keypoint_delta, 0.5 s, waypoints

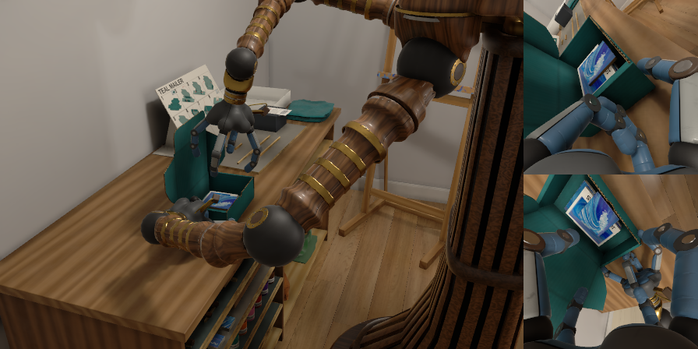R -112 588 1326, -21 98 7, -22 2 -97, 130, tips 0 -74 179, 75 0 179, 0 75 179, -76 0 179. L -156 758 1290, 33 41 85, 93 -1 -36, 154, tips 0 66 181, -28 0 107, 0 -108 176, 16 0 138. Base. Camera 803, 0 43 90, 100 0 0

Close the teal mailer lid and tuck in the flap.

R422473455486497505542507489t500500500i500500500m499500500r500500500 L500500500486499504514499494t500489498i502500507m500518505r507500487 B500500500
